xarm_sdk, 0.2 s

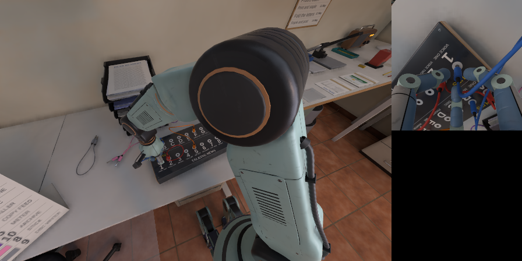R 369 256 844, 0 -1 -100, 93 35 0, 24, tips 0 -20 146, 18 10 147, -17 10 147. Base. Camera 54 184 1394, 58 -21 -79, -34 -94 0
arm.set_servo_cartesian([368.8, 256.4, 844.3, -179.7, 0.3, 110.8])
arm.set_gripper_position(144)
arm.move_thumb(0.0, -19.7, 146.2)
arm.move_index(17.5, 10.3, 146.6)
arm.move_middle(-17.4, 10.1, 146.7)
base.move(0.0, 0.0, 0.0)

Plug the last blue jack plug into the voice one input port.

arm.set_servo_cartesian([367.6, 259.0, 846.3, -179.6, 0.5, 110.8])
arm.set_gripper_position(90)
arm.move_thumb(0.0, -16.3, 146.2)
arm.move_index(13.5, 7.3, 146.6)
arm.move_middle(-12.4, 7.1, 146.7)
base.move(0.0, 0.1, 0.0)
